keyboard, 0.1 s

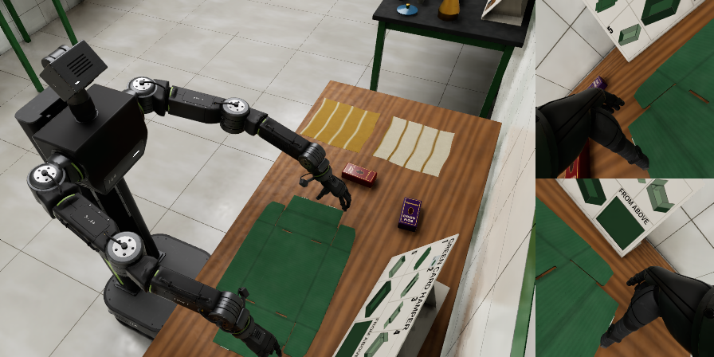R -93 1200 443, -8 100 4, 90 9 -43, 61, tips 13 -10 103, 13 89 104, 5 37 62, -8 34 55, -18 33 50. L 139 1199 926, -8 100 3, -89 -9 44, 81, tips 13 11 103, 18 -89 104, 3 -89 105, -11 -90 102, -24 -88 86. Base. Camera 2075, -5 75 66, 100 7 0

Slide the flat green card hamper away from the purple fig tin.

R> f8 x1 L> f8
